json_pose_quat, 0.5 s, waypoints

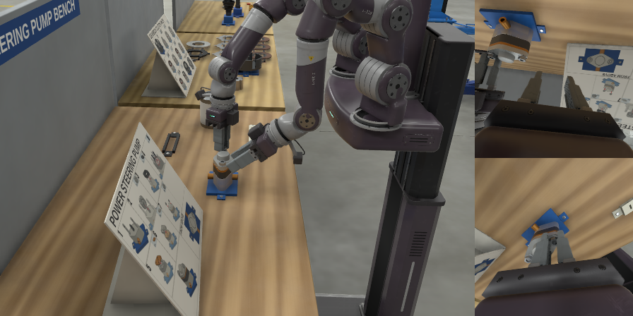R 457 74 106, 1 1 -100, -50 -86 -1, 17. L 414 248 148, 75 -13 -65, 17 99 0, 45. Base. Camera 394 1339 729, 1 -89 -46, -100 -3 2
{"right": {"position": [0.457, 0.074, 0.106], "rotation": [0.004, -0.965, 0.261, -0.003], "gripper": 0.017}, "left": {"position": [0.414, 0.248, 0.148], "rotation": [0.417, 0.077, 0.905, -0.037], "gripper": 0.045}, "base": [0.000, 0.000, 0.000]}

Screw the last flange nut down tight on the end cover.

{"right": {"position": [0.454, 0.071, 0.105], "rotation": [0.005, -0.841, 0.541, 0.002], "gripper": 0.000}, "left": {"position": [0.413, 0.247, 0.148]}}
